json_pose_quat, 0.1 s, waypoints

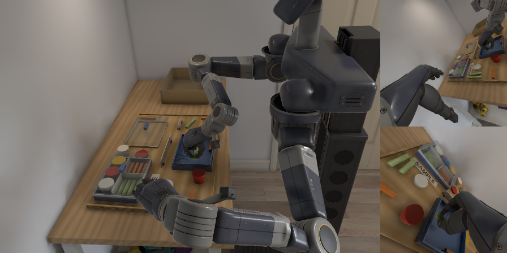R 386 18 89, 2 -25 -97, 100 1 1, 2, tips 15 35 124, 16 60 125, 7 44 65, -9 41 57, -21 40 52. L 403 438 249, 26 -31 -91, -59 70 -41, 96, tips 15 12 123, 21 -106 124, 4 -106 125, -13 -107 122, -28 -104 102. Base. Camera 230 926 788, 15 -84 -52, -99 -14 -6
{"right": {"position": [0.386, 0.018, 0.089], "rotation": [0.095, 0.697, 0.705, -0.085], "gripper": 0.002, "thumb": [0.015, 0.035, 0.124], "index": [0.016, 0.060, 0.125], "middle": [0.007, 0.044, 0.065], "ring": [-0.009, 0.041, 0.057], "little": [-0.021, 0.040, 0.052]}, "left": {"position": [0.403, 0.438, 0.249], "rotation": [0.070, -0.335, 0.919, -0.196], "gripper": 0.096, "thumb": [0.015, 0.012, 0.123], "index": [0.021, -0.106, 0.124], "middle": [0.004, -0.106, 0.125], "ring": [-0.013, -0.107, 0.122], "little": [-0.028, -0.104, 0.102]}, "base": [0.000, 0.000, 0.000]}

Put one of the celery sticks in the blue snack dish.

{"right": {"position": [0.376, -0.009, 0.075], "rotation": [0.096, 0.701, 0.701, -0.091], "gripper": 0.000, "thumb": [0.016, 0.048, 0.119], "index": [0.018, 0.046, 0.121], "middle": [0.007, 0.045, 0.062], "ring": [-0.010, 0.042, 0.056], "little": [-0.021, 0.040, 0.053]}, "left": {"position": [0.403, 0.438, 0.248]}}
